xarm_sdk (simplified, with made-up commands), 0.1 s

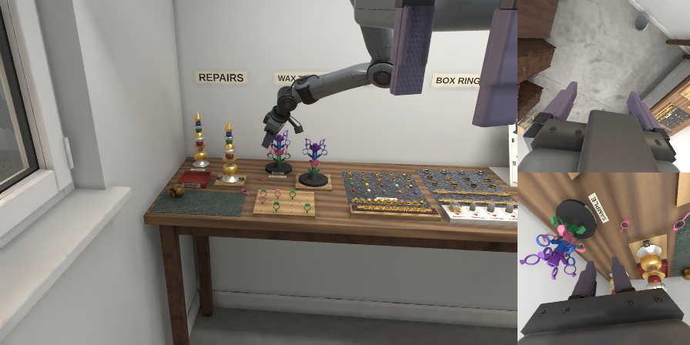R 122 -668 138, 21 -44 -87, 63 75 -23, 30. L 292 448 562, 0 0 -100, 0 -100 0, 94. Base. Camera 514 715 628, -23 -89 -39, -97 25 -1
right.set_servo_cartesian([121.5, -667.8, 138.2, -165.4, 25.4, 146.4])
right.set_gripper_position(273)
left.set_servo_cartesian([291.5, 447.9, 561.6, 180.0, 0.1, -0.1])
left.set_gripper_position(850)
base.move(0.0, 0.0, 0.0)

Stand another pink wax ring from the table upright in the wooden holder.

right.set_servo_cartesian([124.9, -665.3, 130.4, -157.6, 21.9, 163.1])
left.set_servo_cartesian([291.7, 447.9, 561.6, 180.0, 0.0, -0.1])
